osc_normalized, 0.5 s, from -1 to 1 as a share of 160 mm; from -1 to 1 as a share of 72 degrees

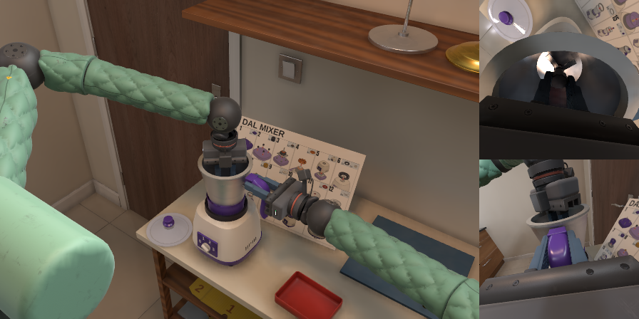R 697 109 288, -2 100 0, 100 2 0, 29. L 695 204 249, 0 0 -100, 68 -73 0, 25. Base. Camera -12 -413 1039, 62 50 -61, 63 -78 0

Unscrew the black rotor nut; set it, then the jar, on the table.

[0.000, -0.002, 0.000, 0.000, 0.000, 0.000, 0.99, 0.001, -0.002, 0.018, 0.001, 0.002, 0.607, 1.00, 0.000, 0.000, 0.000]
